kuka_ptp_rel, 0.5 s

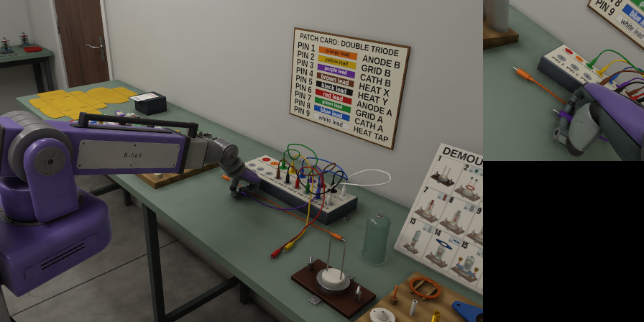R joints 7 71 52 6 -36 2, 661 -37 -6, -1 12 -99, 98 -17 -4, 0, tips 18 36 102, 19 59 102, 7 32 79, -8 29 72, -16 30 63. Torso joints 714. Base. Camera -299 -803 708, 70 56 -43, 63 -78 1

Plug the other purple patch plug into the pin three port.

PTP_REL {A1 -0.06, A2 0.35, A3 -1.0, A4 -0.11, A5 -0.34, A6 0.16}
GRIP(0.1)
SET_thumb({thumb_x -0.2, thumb_y 2.7, thumb_z -0.8})
SET_index({index_x 1.1, index_y -2.0, index_z -0.6})
SET_middle({middle_x 0.1, middle_y -1.5, middle_z -4.9})
SET_ring({ring_x 0.2, ring_y -1.3, ring_z -4.4})
SET_little({little_x -0.1, little_y 0.5, little_z -3.1})
